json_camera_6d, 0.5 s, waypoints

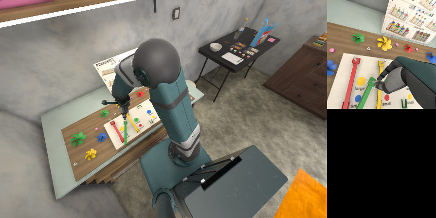R -253 54 717, -8 90 43, -11 -44 89, 0, tips 15 38 124, 16 56 125, 7 44 67. Base. Camera 752, 0 -55 -84
{"arm": {"position": [-0.253, 0.054, 0.717], "rotation": [-0.991, -0.018, -0.135, -0.114, -0.437, 0.892], "gripper": 0.000, "thumb": [0.015, 0.038, 0.124], "index": [0.016, 0.056, 0.125], "middle": [0.007, 0.044, 0.067]}, "base": [0.000, 0.000, 0.000]}

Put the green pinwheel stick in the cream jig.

{"arm": {"position": [-0.220, -0.005, 0.758], "rotation": [-0.913, 0.287, -0.289, -0.398, -0.482, 0.780], "gripper": 0.000, "thumb": [0.015, 0.043, 0.123], "index": [0.017, 0.051, 0.123], "middle": [0.007, 0.044, 0.067]}, "base": [0.000, 0.000, 0.000]}
